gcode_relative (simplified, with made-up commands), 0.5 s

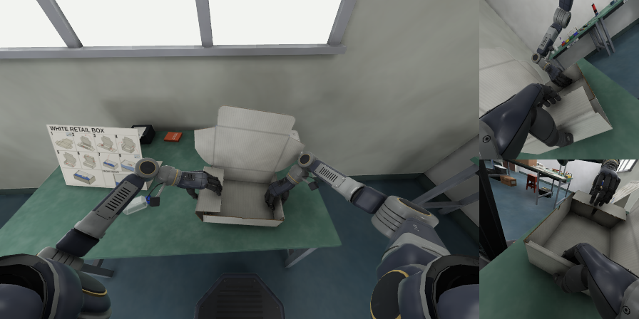R 424 -162 792, -35 0 -93, -9 99 4, 5, tips 15 42 123, 21 63 124, 4 62 124, -12 66 121, -27 67 109. L 426 124 890, 2 -31 -95, -11 94 -31, 73, tips 15 -3 124, 21 -90 125, 4 -92 125, -13 -91 122, -28 -92 108. Base. Head 0 48. Camera 110 1 1452, 67 0 -74, 0 -100 0

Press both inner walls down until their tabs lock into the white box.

T1 G91 G1 X0.2 Y-0.3 Z-0.2 A0.0 B0.0 C0.0 S0.0
T1 M100 (thumb) -0.3 0.9 0.3
T1 M100 (index) -0.1 -1.9 0.1
T1 M100 (middle) -0.1 -1.1 0.0
T2 G91 G1 X-19.7 Y-47.0 Z38.5 A13.5 B2.1 C-0.7 S72.4
T2 M100 (middle) 1.0 0.2 0.0
